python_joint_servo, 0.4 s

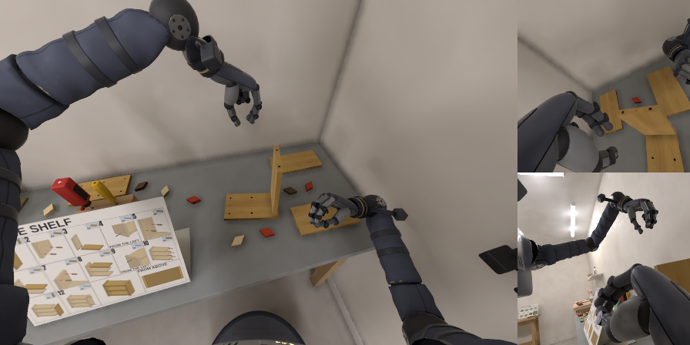R joints 9 23 -2 88 130 -101 -36, 363 -155 223, -62 76 -20, 44 55 71, 0, tips 16 47 119, 23 58 123, 6 56 122, -10 40 64, -21 39 58. L joints 104 33 -82 92 102 -68 2, 546 37 424, 0 0 -100, -50 86 1, 21, tips 15 -29 124, 24 -65 125, 6 -65 125, -10 -40 66, -21 -39 60. Torso joints 782. Base. Head 0 47. Camera 130 0 673, 68 0 -73, 0 -100 0
right.servo_j([0.152, 0.397, -0.031, 1.533, 2.264, -1.755, -0.631])
right.gripper.move(0.000)
right.move_thumb(0.016, 0.047, 0.119)
right.move_index(0.023, 0.058, 0.123)
right.move_middle(0.006, 0.056, 0.122)
right.move_ring(-0.010, 0.040, 0.064)
right.move_little(-0.021, 0.039, 0.058)
left.servo_j([1.816, 0.575, -1.432, 1.606, 1.774, -1.191, 0.031])
left.gripper.move(0.021)
left.move_thumb(0.015, -0.029, 0.124)
left.move_index(0.024, -0.065, 0.125)
left.move_middle(0.006, -0.065, 0.125)
left.move_ring(-0.010, -0.040, 0.066)
left.move_little(-0.021, -0.039, 0.060)
torso.move(0.782)
base.move(0.000, 0.000, 0.000)
head.move(0.001, 0.821)

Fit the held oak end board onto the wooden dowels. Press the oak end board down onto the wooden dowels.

right.servo_j([0.320, 0.403, -0.063, 1.582, 2.167, -1.775, -0.700])
right.gripper.move(0.020)
right.move_thumb(0.015, 0.029, 0.124)
right.move_index(0.023, 0.065, 0.125)
right.move_middle(0.006, 0.064, 0.126)
right.move_ring(-0.010, 0.040, 0.066)
right.move_little(-0.021, 0.039, 0.059)
left.servo_j([1.703, 0.317, -1.409, 1.250, 1.806, -1.183, -0.303])
left.move_thumb(0.016, -0.029, 0.125)
left.move_ring(-0.010, -0.041, 0.066)
head.move(-0.001, 0.821)
